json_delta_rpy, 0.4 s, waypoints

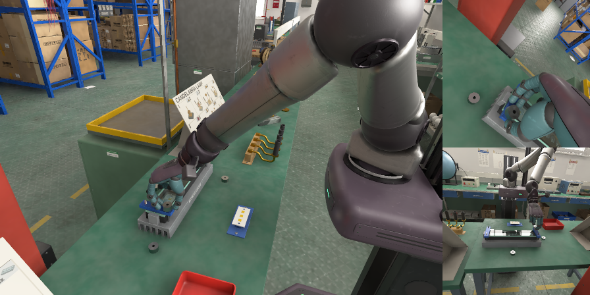R 525 135 916, 0 0 -100, 99 12 0, 27, tips 15 26 125, 24 68 125, 7 68 126, -10 41 66, -21 39 59. Base. Camera 258 587 1376, 24 -84 -49, -95 -30 4

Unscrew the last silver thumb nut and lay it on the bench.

{"arm": {"position": {"x": -0.4, "y": -0.6, "z": 0.4}, "rotation": {"roll": 0.0, "pitch": -0.3, "yaw": 0.8}, "grip": 0.17, "thumb": {"thumb_x": 0.1, "thumb_y": 2.1, "thumb_z": -0.9}, "index": {"index_x": 0.0, "index_y": -8.0, "index_z": 0.1}, "middle": {"middle_x": -0.1, "middle_y": -4.1, "middle_z": -0.7}, "ring": {"ring_x": 0.0, "ring_y": 0.0, "ring_z": 0.2}, "little": {"little_x": -0.6, "little_y": 0.1, "little_z": -0.5}}, "base": {"forward": -0.1, "left": -0.2, "turn_left": 0.0}}
